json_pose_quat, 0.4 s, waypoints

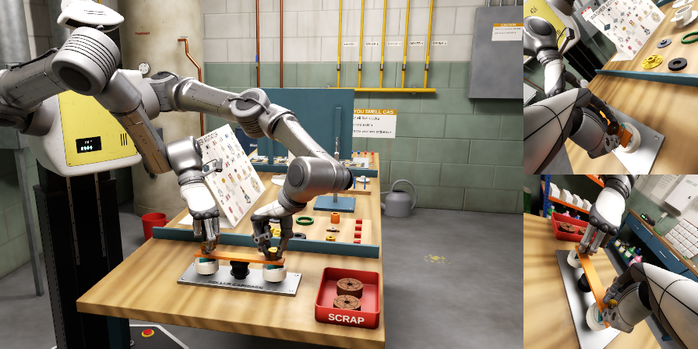R 524 63 869, 0 1 -100, 94 -33 -1, 12, tips 17 37 133, 25 61 133, 8 72 136, -11 46 60. L 670 141 869, 0 -1 -100, 99 10 0, 14, tips 16 -36 133, 25 -71 135, 5 -60 133, -11 -47 60. Base. Camera 1366 -557 1324, -70 67 -26, 69 72 -1
{"right": {"position": [0.524, 0.063, 0.869], "rotation": [0.005, -0.816, -0.577, -0.002], "gripper": 0.012, "thumb": [0.017, 0.037, 0.133], "index": [0.025, 0.061, 0.133], "middle": [0.008, 0.072, 0.136], "ring": [-0.011, 0.046, 0.060]}, "left": {"position": [0.670, 0.141, 0.869], "rotation": [0.003, 0.670, 0.742, -0.002], "gripper": 0.014, "thumb": [0.016, -0.036, 0.133], "index": [0.025, -0.071, 0.135], "middle": [0.005, -0.060, 0.133], "ring": [-0.011, -0.047, 0.060]}, "base": [0.000, 0.000, 0.000]}

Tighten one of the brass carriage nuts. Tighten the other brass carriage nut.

{"right": {"position": [0.522, 0.059, 0.869], "rotation": [0.000, -0.817, -0.576, 0.001], "gripper": 0.001, "thumb": [0.016, 0.037, 0.133], "middle": [0.007, 0.072, 0.136]}, "left": {"position": [0.668, 0.149, 0.869], "rotation": [0.000, 0.669, 0.743, 0.002], "thumb": [0.016, -0.035, 0.133], "index": [0.025, -0.072, 0.135], "middle": [0.005, -0.061, 0.133]}}
